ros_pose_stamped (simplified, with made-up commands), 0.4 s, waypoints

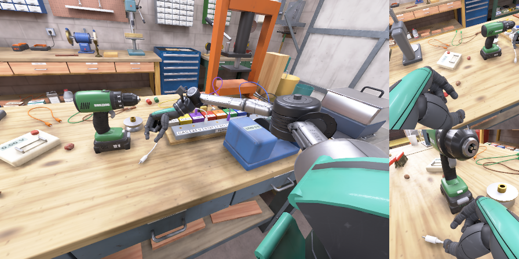R 560 -245 62, -34 61 -72, 88 48 -1, 11, tips 15 28 124, 15 65 126, 6 44 74, -10 41 66, -22 39 60. L 428 297 282, -15 -45 -88, -95 31 0, 11, tips 15 -28 124, 15 -65 125, 6 -43 74, -10 -40 66, -21 -39 60. Base. Head -40 29. Camera 125 -58 417, 61 -56 -56, -63 -77 8
right_pose: {position: {x: 0.5597, y: -0.2453, z: 0.0617}, orientation: {x: -0.474, y: -0.796, z: -0.189, w: 0.325}}
right_gripper: {position: 0.0110}
right_thumb: {thumb_x: 0.0149, thumb_y: 0.0283, thumb_z: 0.1243}
right_index: {index_x: 0.0149, index_y: 0.0649, index_z: 0.1256}
right_middle: {middle_x: 0.0063, middle_y: 0.0437, middle_z: 0.0745}
right_ring: {ring_x: -0.0103, ring_y: 0.0407, ring_z: 0.0657}
right_little: {little_x: -0.0216, little_y: 0.0388, little_z: 0.0597}
left_pose: {position: {x: 0.4284, y: 0.2972, z: 0.2823}, orientation: {x: 0.572, y: -0.784, z: 0.141, w: 0.196}}
left_gripper: {position: 0.0109}
left_thumb: {thumb_x: 0.0152, thumb_y: -0.0284, thumb_z: 0.1244}
left_index: {index_x: 0.0155, index_y: -0.0653, index_z: 0.1251}
left_middle: {middle_x: 0.0061, middle_y: -0.0433, middle_z: 0.0737}
left_ring: {ring_x: -0.0097, ring_y: -0.0403, ring_z: 0.0657}
left_little: {little_x: -0.0210, little_y: -0.0389, little_z: 0.0595}
base: {forward: 0.0000, left: 0.0000, turn_left: 0.000}
head: {pan: -0.689, tilt: 0.501}

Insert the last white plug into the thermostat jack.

right_pose: {position: {x: 0.5344, y: -0.2009, z: 0.0218}, orientation: {x: -0.470, y: -0.799, z: -0.206, w: 0.314}}
right_gripper: {position: 0.0114}
right_thumb: {thumb_x: 0.0149, thumb_y: 0.0280, thumb_z: 0.1243}
right_index: {index_x: 0.0145, index_y: 0.0654, index_z: 0.1252}
right_middle: {middle_x: 0.0062, middle_y: 0.0436, middle_z: 0.0749}
right_ring: {ring_x: -0.0104, ring_y: 0.0407, ring_z: 0.0651}
right_little: {little_x: -0.0209, little_y: 0.0389, little_z: 0.0592}
left_pose: {position: {x: 0.4280, y: 0.2974, z: 0.2825}, orientation: {x: 0.572, y: -0.784, z: 0.142, w: 0.196}}
left_gripper: {position: 0.0107}
left_thumb: {thumb_x: 0.0154, thumb_y: -0.0288, thumb_z: 0.1243}
left_index: {index_x: 0.0148, index_y: -0.0648, index_z: 0.1252}
left_middle: {middle_x: 0.0058, middle_y: -0.0437, middle_z: 0.0733}
left_ring: {ring_x: -0.0097, ring_y: -0.0403, ring_z: 0.0651}
left_little: {little_x: -0.0208, little_y: -0.0389, little_z: 0.0596}
base: {forward: -0.0001, left: -0.0001, turn_left: 0.000}
